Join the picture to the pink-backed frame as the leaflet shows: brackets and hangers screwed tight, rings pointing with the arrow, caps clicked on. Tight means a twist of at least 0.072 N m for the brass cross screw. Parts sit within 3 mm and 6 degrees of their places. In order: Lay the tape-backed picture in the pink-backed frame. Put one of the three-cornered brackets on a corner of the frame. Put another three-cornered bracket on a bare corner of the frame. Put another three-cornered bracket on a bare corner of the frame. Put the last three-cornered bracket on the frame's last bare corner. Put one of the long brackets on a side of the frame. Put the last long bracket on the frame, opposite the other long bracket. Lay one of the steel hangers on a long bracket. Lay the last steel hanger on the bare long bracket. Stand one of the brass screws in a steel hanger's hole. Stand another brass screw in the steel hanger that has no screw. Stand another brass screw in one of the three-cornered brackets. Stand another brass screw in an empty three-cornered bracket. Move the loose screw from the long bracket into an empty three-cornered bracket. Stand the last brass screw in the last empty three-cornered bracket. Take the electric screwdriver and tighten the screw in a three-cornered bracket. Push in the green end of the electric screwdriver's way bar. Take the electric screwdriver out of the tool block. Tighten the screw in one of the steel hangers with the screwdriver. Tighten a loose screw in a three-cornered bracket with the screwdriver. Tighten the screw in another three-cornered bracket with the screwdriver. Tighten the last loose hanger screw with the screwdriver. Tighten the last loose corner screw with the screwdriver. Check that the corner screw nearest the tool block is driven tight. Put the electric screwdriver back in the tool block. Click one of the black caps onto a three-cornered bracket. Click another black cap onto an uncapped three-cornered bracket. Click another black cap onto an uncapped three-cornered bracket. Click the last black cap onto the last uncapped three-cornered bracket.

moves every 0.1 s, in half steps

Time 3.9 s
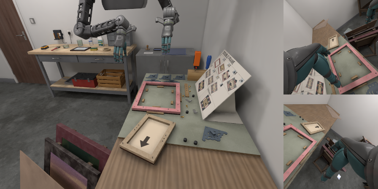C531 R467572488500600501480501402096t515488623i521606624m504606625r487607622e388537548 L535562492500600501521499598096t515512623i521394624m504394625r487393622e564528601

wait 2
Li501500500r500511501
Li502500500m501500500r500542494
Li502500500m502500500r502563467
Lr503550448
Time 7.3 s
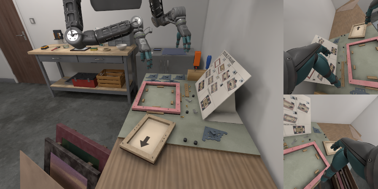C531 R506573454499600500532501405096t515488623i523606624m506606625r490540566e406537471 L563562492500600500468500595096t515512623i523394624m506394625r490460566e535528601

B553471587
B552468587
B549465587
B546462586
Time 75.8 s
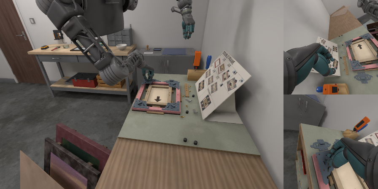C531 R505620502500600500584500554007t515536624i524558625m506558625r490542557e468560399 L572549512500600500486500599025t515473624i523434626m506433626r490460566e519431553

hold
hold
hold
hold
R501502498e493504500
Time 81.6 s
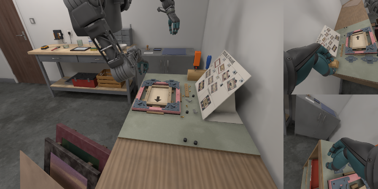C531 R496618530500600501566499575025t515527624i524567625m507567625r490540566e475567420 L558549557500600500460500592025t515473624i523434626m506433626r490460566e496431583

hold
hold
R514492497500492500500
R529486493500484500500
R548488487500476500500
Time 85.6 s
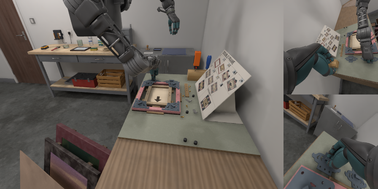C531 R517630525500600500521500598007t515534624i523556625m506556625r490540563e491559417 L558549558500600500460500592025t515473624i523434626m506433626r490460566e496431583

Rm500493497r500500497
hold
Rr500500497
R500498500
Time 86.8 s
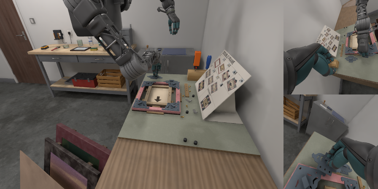C531 R521617516500600500541500591007t515534624i523556625m507556625r490542556e488560406 L558549558500600500460500592025t515473624i523434626m506433626r490460566e496431583

R525484445500540500500
R525488445500540500500
R527490443499540502500
R528492444497538501500
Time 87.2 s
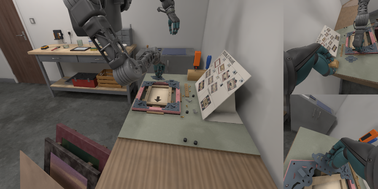C531 R527614504499600500565500576007t515534624i523556625m507556625r490543556e481562399 L558549558500600500460500592025t515473624i523434626m506433626r490460566e496431583

R528492444498538499500
R525496445500540500500
R527496443500540500500e476504479
R527496443498538499500
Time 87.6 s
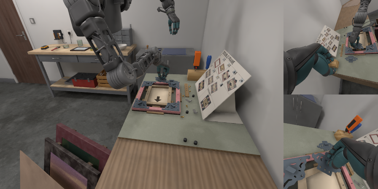C531 R532613492499600501584500555007t515534624i523556625m507556625r490543556e476564395 L558549558500600500460500592025t515473624i523434626m506433626r490460566e496431583

R528498441498538499500
R527500443500540500500
R527500443500540500500
R527502443498540499500
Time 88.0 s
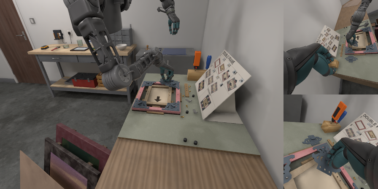C531 R538613480499600501596501529007t515534624i523556625m507556625r490543556e471565392 L558549558500600500460500592025t515473624i523434626m506433626r490460566e496431583

R527502443498538499500
R525504445500538500500
R527504443500538500500e492502497
R525508445500538500500e496502499
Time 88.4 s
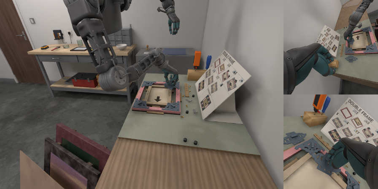C531 R543614469499600501600501502007t515534624i523556625m507556625r490543556e468566392 L558549558500600500460500592025t515473624i523434626m506433626r490460566e496431583

R526516448498534499500
R521524454500528500500
R514528468500518500500
R508526481500510500500
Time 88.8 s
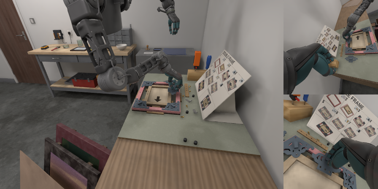C531 R548618459500600501598501481007t515534624i523556625m507556625r490543556e466567392 L558549558500600500460500592025t515473624i523434626m506433626r490460566e496431583

R504518493
hold
hold
R500498500
hold
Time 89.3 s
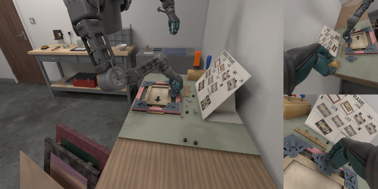C531 R549620458500600501598500480007t515534624i523556625m507556625r490543556e466567392 L558549558500600500460500592025t515473624i523434626m506433626r490460566e496431583

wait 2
R500502500
R500504500
R500508500499500497500
R498510499501500496500
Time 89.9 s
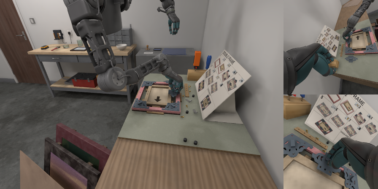C531 R549621458500600500598500480007t515534624i523556625m507556625r490543556e466567392 L558549558500600500460500592025t515473624i523434626m506433626r490460566e496431583

R498512499
R499512497501500498500t500515495i499492497
R501512498
R500512500
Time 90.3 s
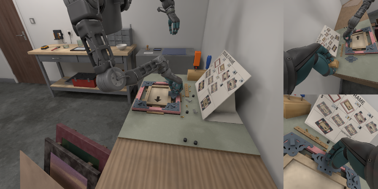C531 R549623458502600501598498480007t514534624i524556625m507557625r490543556e465567392 L558549558500600500460500592025t515473624i523434626m506433626r490460566e496431583

R500510500
R500510500
hold
hold
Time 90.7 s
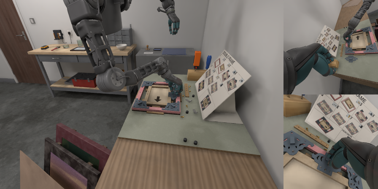C531 R549625458502600501598498480007t514534624i524556625m507557625r490543556e464567392 L558549558500600500460500592025t515473624i523434626m506433626r490460566e496431583

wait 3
Rt501511497i499494498m499494498
Rt500504499i500498499m500498499
Rt500499500i500501500m500501500
Rt500497500i500503500m500503500
Rt500495500i500505500m500505500
Rt500492500i500510500m500510500r500498504
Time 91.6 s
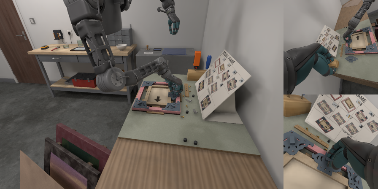C531 R549625458502600501598498480013t514531624i524559625m506560625r490543556e464567392 L558549558500600500460500592025t515473624i523434626m506433626r490460566e496431583

Rt501496500i500508500m500507500r500499505
Rr500499505
Rr500499506
Rr500499505
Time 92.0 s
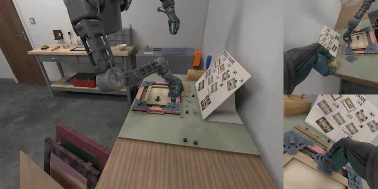C531 R549625458502600501598498480025t515527624i524567625m506567625r490541562e464567392 L558549558500600500460500592025t515473624i523434626m506433626r490460566e496431583

Rr500499504
hold
hold
R501488503
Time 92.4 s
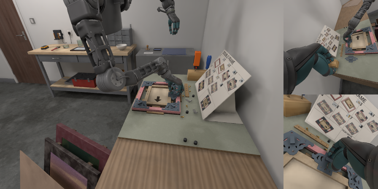C531 R549625458502600501598498480025t515527624i524567625m506567625r490540566e464567392 L558549558500600500460500592025t515473624i523434626m506433626r490460566e496431583

R502476508500498500500
R504468519500490500500
R503470531500480500500e521492497
R505476542500472500500e527490496
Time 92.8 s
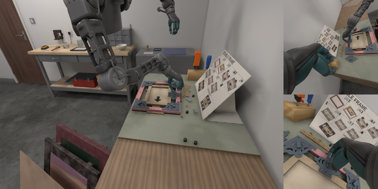C531 R549619463502600501599498489025t515527624i524567625m506567625r490540566e466567392 L558549558500600500460500592025t515473624i523434626m506433626r490460566e496431583

R507486546500466500500
R505492549500462500500
R505494549499460502500
R506496548499460502500
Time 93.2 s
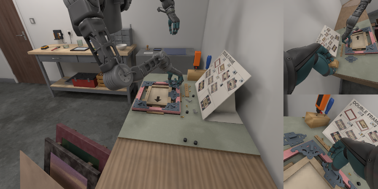C531 R550617473501600501599499516025t515527624i524567625m506567625r490540566e472565393 L558549558500600500460500592025t515473624i523434626m506433626r490460566e496431583

R508496549500462500500
R505498549500462500500
R507498551502460501500
R508498549500460500500e542480509
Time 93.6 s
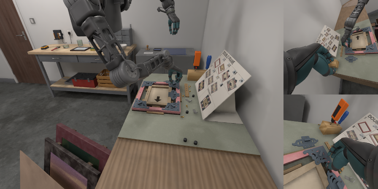C531 R552617483501600501590499543025t515527624i524567625m506567625r490540566e479562395 L558549558500600500460500592025t515473624i523434626m506433626r490460566e496431583

R506498548500462500500e544478510
R504500551500462500500
R505502549501460503500
R507502551500460500500
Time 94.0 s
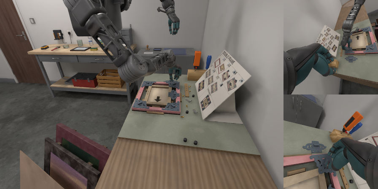C531 R553617493500600501574500567025t515527624i524567625m506567625r490540566e488558398 L558549558500600500460500592025t515473624i523434626m506433626r490460566e496431583

R508502549500462500500
R504504551500462500500
R505504549500460500500
R506506548500460500500
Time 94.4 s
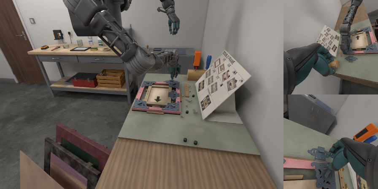C531 R554618504500600500553500585025t515527624i524567625m506567625r490540566e497553405 L558549558500600500460500592025t515473624i523434626m506433626r490460566e496431583

R506508548499462502500
R506512548499462502500
R505516547500462500500
R504518541501468498500
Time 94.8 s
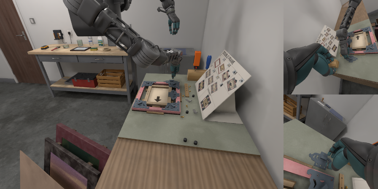C531 R555621513500600500528500596025t515527624i524567625m506567625r490540566e503548416 L558549558500600500460500592025t515473624i523434626m506433626r490460566e496431583

R502520533500476500500
R502514518500488500500
R501506506500496500500
hold
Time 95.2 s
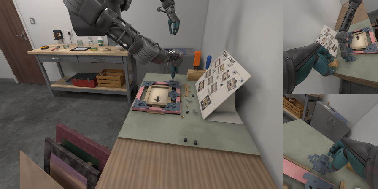C531 R556623517500600500520500598025t515527624i524567625m506567625r490540566e503547424 L558549558500600500460500592025t515473624i523434626m506433626r490460566e496431583

R500500500
hold
hold
hold
R494510501
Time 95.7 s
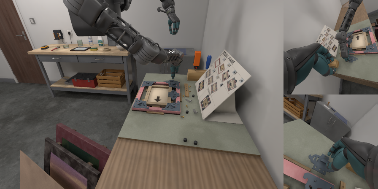C531 R556623517500600500520500598025t515527624i524567625m506567625r490540566e503547424 L558549558500600500460500592025t515473624i523434626m506433626r490460566e496431583

R492520502
R491528503
R493528503
R496526502
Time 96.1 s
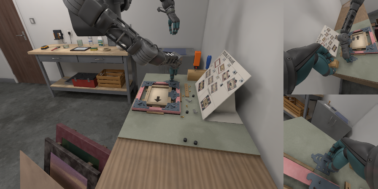C531 R554629517500600500520500598025t515527624i524567625m506567625r490540566e501548426 L558549558500600500460500592025t515473624i523434626m506433626r490460566e496431583

R497520501
hold
hold
hold
Rt500504500i500495500m500495500
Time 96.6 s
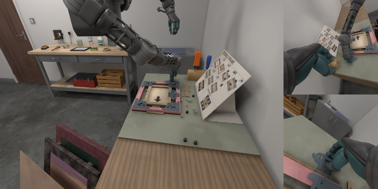C531 R554630517500600500520500598025t515527624i524567625m506567625r490540566e501549428 L558549558500600500460500592025t515473624i523434626m506433626r490460566e496431583

hold
Ri500495500m500495500
Rt500503500i500495500m500495500
Rt500503500i500495500m500495500
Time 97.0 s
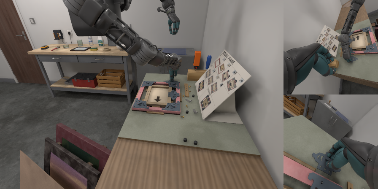C531 R554630517500600500520500598013t515531624i524560626m506560625r490540566e501549428 L558549558500600500460500592025t515473624i523434626m506433626r490460566e496431583

Ri500494500m500495500
Rt500503501i500494500m500494500
Rt500499500i499497499m500499499
Rt500507498i499497498m500497498r500500499
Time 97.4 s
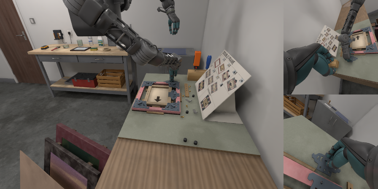C531 R554630518500600500520500598010t515531625i524556626m507556625r490540566e501549428 L558549558500600500460500592025t515473624i523434626m506433626r490460566e496431583

Rt501514495i498495498m499495497r500500497
R500502500t502518494i498493498m499493497
Ri498493497r500500497
R500500500i499492497m500492497r500500497
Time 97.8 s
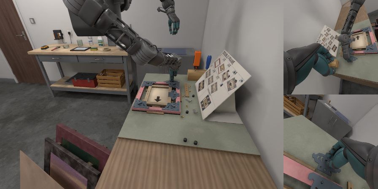C531 R554630517500600500520500598007t515534624i523556625m506556625r490540562e501549428 L558549558500600500460500592025t515473624i523434626m506433626r490460566e496431583

hold
Rr500500497
hold
Rt502517494r500501497
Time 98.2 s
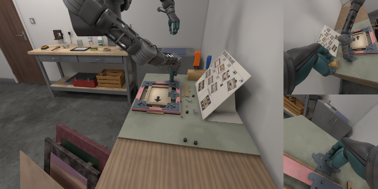C531 R554630517500600500520500598007t515533624i524556625m507556625r490540559e501549428 L558549558500600500460500592025t515473624i523434626m506433626r490460566e496431583

R500494500
R500482500
R495466497500498500500m499492496r500501499
R488454489500492500500
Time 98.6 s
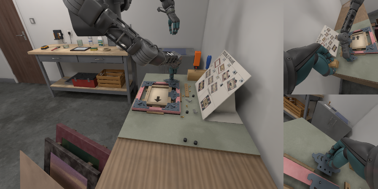C531 R553626517500600500519500598007t515534624i524556625m507556626r490542557e501549425 L558549558500600500460500592025t515473624i523434626m506433626r490460566e496431583

R479452478500482500500e515490450
R469456471500472500500r500501499e513488446
R459466465500466500500
R454476461499462502500
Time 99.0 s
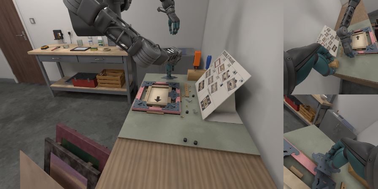C531 R546617511501600500499500600007t515534624i524556625m507556625r490543556e504547414 L558549558500600500460500592025t515473624i523434626m506433626r490460566e496431583

R452484460499460502500
R452486460502460501500
R453488459502460501500
R452492457499460502500
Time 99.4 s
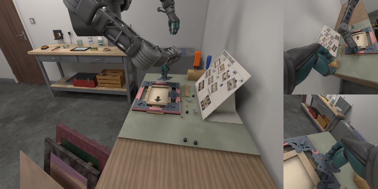C531 R536615502500600500471500596007t515534624i524556625m507556625r490543556e503547405 L558549557500600500460500592025t515473624i523434626m506433626r490460566e496431583

R452492460499460502500
R452494460499460502500
R452496457499462502500
R452496457499462502500
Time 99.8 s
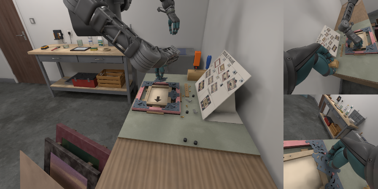C531 R526613494500600500445500584007t515534624i524556625m507556625r490543556e502546399 L558549558500600500460500592025t515473624i523434626m506433626r490460566e496431583

R452498457500460500500e501490474
R453498459500460500500
R450500459499460502500
R450500459499462502500
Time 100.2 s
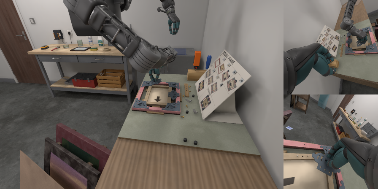C531 R516613485500600500424500565007t515534624i524556625m507556625r490543556e501544393 L558549558500600500460500592025t515473624i523434626m506433626r490460566e496431583

R450502459500460500500
R453502459500460500500
R450504459499460502500
R450506459499462502500
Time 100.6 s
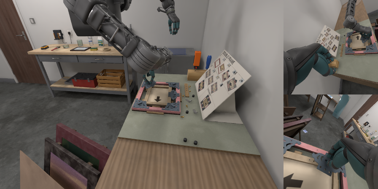C531 R505614476500600501409500541007t515534624i524556625m507556625r490543556e500544389 L558549558500600500460500592025t515473624i523434626m506433626r490460566e496431583

R454512461499464502500
R457520464500470500500
R467528470498478499500
R477530480497486501500
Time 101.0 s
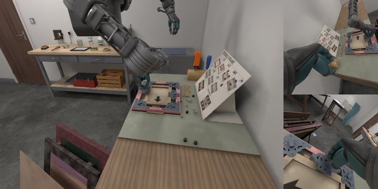C531 R497618469500600500402500522007t515534624i524556625m507556625r490543556e499544386 L558549557500600500460500592025t515473624i523434626m506433626r490460566e496431583

R490522490499494502500
R497510498
hold
hold
hold
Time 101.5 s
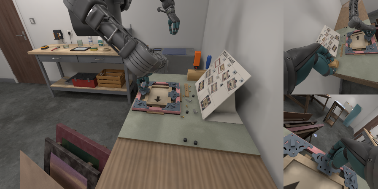C531 R497620469499600500402499521007t515534624i524556625m507556625r490543556e498545387 L558549558500600500460500592025t515473624i523434626m506433626r490460566e496431583

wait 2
R500502500502500501500
R500506500502498504500
R500510500502498504500
R499510502502500504500
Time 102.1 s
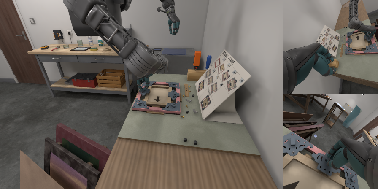C531 R497622469497600501402497520007t515534624i524556625m507556625r490543556e498545387 L558549558500600500460500592025t515473624i523434626m506433626r490460566e496431583

R499510502502500504500
R499512502e504500505
R500512500
R500510500
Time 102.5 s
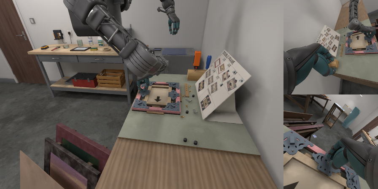C531 R496624469496600502402496520007t515534624i524556625m507556625r490543556e498546388 L558549558500600500460500592025t515473624i523434626m506433626r490460566e496431583

R500510500
R500508500
hold
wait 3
L504498501499498497500
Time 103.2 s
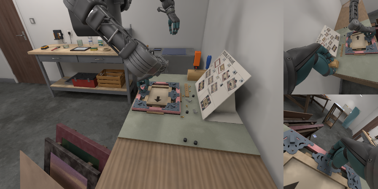C531 R496625469496600502402496520007t515534624i524556625m507556625r490543556e498546388 L558549558500600500460500592025t515473624i523434626m506433626r490460566e496431583

L508494503500498493500
L514488505502496487500
L522484507504492483500e476496510
L527478511505490479500e471498511
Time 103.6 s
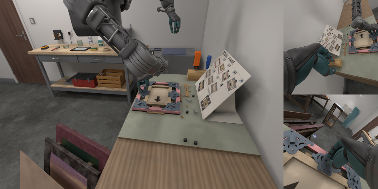C531 R496625469496600502402496520007t515534624i524556625m507556625r490543556e498546388 L561547559508600501457503590025t515473624i523434626m506433626r490460566e493431585

L530474513505488475500e462500517
L530470516507486471500e454504525
L530466520510484471500e448506527
L528462526510482471500e444510529
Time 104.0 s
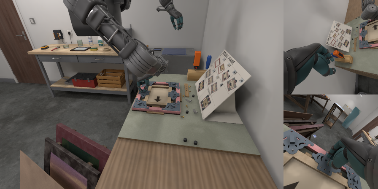C531 R496625469496600502402496520007t515534624i524556625m507556625r490543556e498546388 L568541562527596508449507586025t515473624i523434626m506433626r490460566e484431589

L521462529512480472500e440516532
L517462536516478472500e436522534
L511466548523476477500
L502470564531474483500
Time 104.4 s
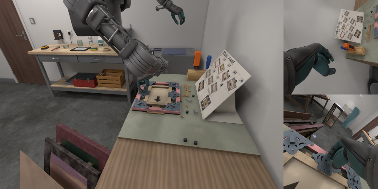C531 R496625469496600502402496520007t515534624i524556625m507556625r490543556e498546388 L573533571542587525438508578025t515473624i523434626m506433626r490460566e471435596

L492474572537472489500e440536532
L479480573537472496500e440542532
L466492568534476506500e448550535
L465514551522480517500e469558539
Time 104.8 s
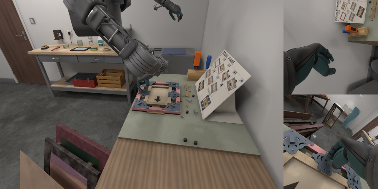C531 R496625469496600502402496520007t515534624i524556625m507556625r490543556e498546388 L569528587538576553425492565025t515473624i523434626m506433626r490460566e459443602

L474540521501490527500e495564543
L485556494484498530500e515562539
L487556477477506530500e522558535
L489552463474512531500e525556531
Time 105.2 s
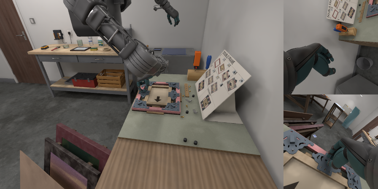C531 R496625469496600502402496520007t515534624i524556625m507556625r490543556e498546388 L563538587520585549426480564025t515473624i523434626m506433626r490460566e460456610

L490546454474516528500e527556528
L490540447472518524500e529552522
L490530443471520521500e529546517
L492524441472522520500e529544515
